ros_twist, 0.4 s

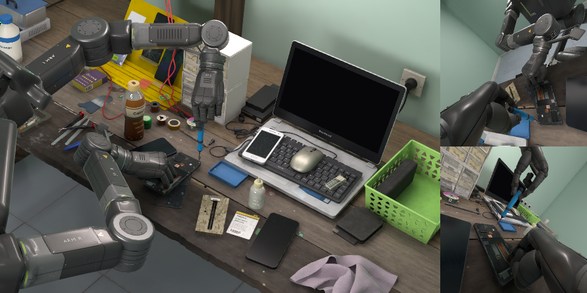R 485 226 19, 42 7 -91, 91 -2 42, 0, tips 21 44 80, 17 48 125, 6 44 75, -10 40 66, -22 39 60. L 579 298 144, 3 -6 -100, 31 95 -5, 3, tips 15 -34 124, 16 -58 125, 7 -45 62, -10 -43 56, -22 -42 51. Camera 329 -1141 1264, 16 76 -63, 99 -15 7

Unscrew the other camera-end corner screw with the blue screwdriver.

right_twist: {linear: {x: 0.000, y: 0.000, z: 0.000}, angular: {x: 0.00, y: 0.00, z: 0.00}}
right_gripper: {position: 0.000}
right_thumb: {thumb_x: 0.000, thumb_y: 0.000, thumb_z: 0.000}
right_index: {index_x: 0.000, index_y: 0.000, index_z: 0.000}
right_middle: {middle_x: 0.000, middle_y: 0.000, middle_z: 0.000}
right_ring: {ring_x: 0.000, ring_y: 0.000, ring_z: 0.000}
right_little: {little_x: 0.000, little_y: 0.000, little_z: 0.000}
left_twist: {linear: {x: 0.003, y: 0.003, z: -0.003}, angular: {x: -0.02, y: -0.01, z: -0.01}}
left_gripper: {position: 0.000}
left_thumb: {thumb_x: 0.000, thumb_y: 0.000, thumb_z: 0.000}
left_index: {index_x: 0.000, index_y: 0.000, index_z: 0.000}
left_middle: {middle_x: 0.000, middle_y: 0.000, middle_z: 0.000}
left_ring: {ring_x: 0.000, ring_y: 0.000, ring_z: 0.000}
left_little: {little_x: 0.000, little_y: 0.000, little_z: 0.000}
